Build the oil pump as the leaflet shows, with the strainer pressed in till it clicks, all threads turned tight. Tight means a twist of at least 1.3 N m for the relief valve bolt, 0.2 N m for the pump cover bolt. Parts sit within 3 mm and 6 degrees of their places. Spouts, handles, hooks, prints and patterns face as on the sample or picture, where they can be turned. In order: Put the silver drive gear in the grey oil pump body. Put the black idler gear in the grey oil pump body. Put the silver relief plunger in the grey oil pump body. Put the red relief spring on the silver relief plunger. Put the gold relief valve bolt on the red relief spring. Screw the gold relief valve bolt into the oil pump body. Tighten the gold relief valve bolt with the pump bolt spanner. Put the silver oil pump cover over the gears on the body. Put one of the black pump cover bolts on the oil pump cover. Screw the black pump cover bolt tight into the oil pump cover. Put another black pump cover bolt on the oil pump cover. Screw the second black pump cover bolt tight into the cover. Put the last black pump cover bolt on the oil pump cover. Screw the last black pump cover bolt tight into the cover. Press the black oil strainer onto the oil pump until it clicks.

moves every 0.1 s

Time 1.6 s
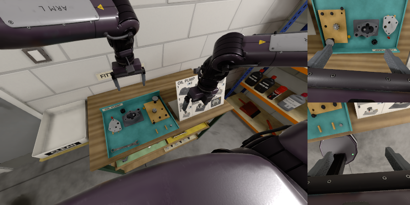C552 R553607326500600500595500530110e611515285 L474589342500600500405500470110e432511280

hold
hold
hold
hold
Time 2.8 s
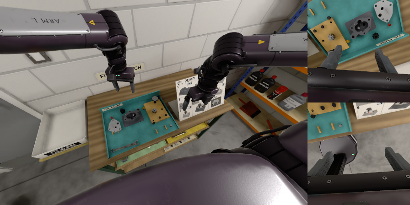C552 R553608326500600500595500530110e611515285 L465597342500600500401500511070e427510278

L472521498500534500500
L473521498501534500500
L473521498501534500500
L472520498500534500500e484514502
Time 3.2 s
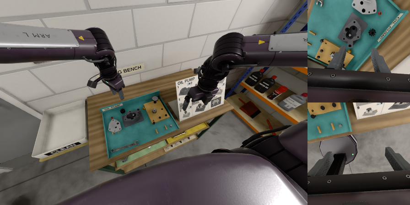C552 R553608326500600500595500530110e611515285 L451608342500600500424500565052e421511276

L472520498500534500500e481519503
L472521499500534500500e483518502
L471521499500534500500e484519502
L472520499500534500500e482522501
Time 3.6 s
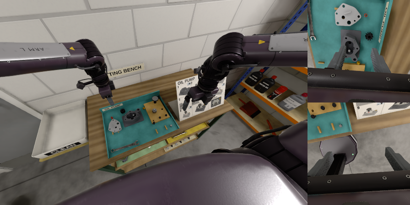C552 R553608326500600500595500530110e611515285 L439618342500600500467500594052e412519276

L473520498501534500500e484520500
L473521498501535500500e485519499
L473521498500535500500e487520500
L472520498500534500500e489519500
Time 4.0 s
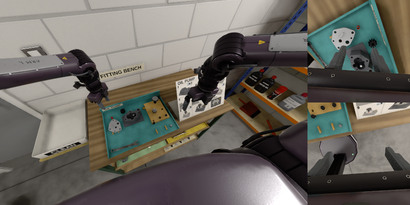C552 R554608326500600500595500530110e612516285 L427628341500600500520500598052e404528276

L472521499501534500500e491516499
L473521499501535500500e491519499
L472520498500535501500e491521499
L473520498500534501500e492521499
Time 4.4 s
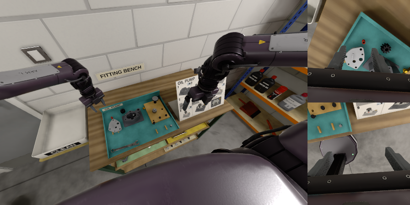C552 R554608326500600500595500530110e612516285 L415637341500600500567500574052e400536274

L477517499501529500500e495517500
L481514498500523500500e497513500
L487509498500517500500e499510501
L493505499501510500500e500506501
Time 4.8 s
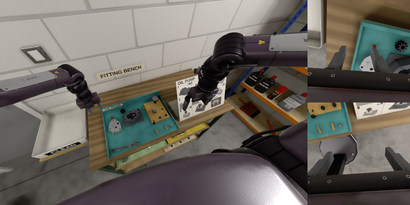C552 R554608326500600500595500530110e612515285 L408643341500600500586500551052e397542273

L497502499501505500500e502503502
hold
hold
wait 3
L499499498
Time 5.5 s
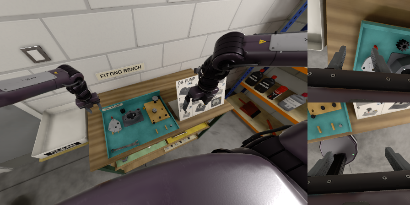C552 R554607326500600500595500530110e612515284 L407643341500600500588500547052e397541273

L500499497
hold
hold
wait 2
R501499499500501501500
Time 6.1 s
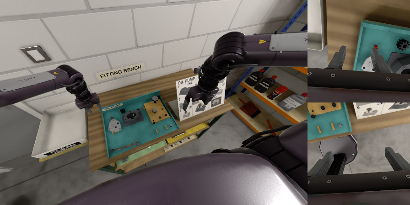C552 R554607326500600500595500530110e612515284 L407643341500600500588500547052e397541273

R502500501500502501500
R503500502500503502500e502501500
R504500502500505504500e505504496
R505500503500506505500e508508494
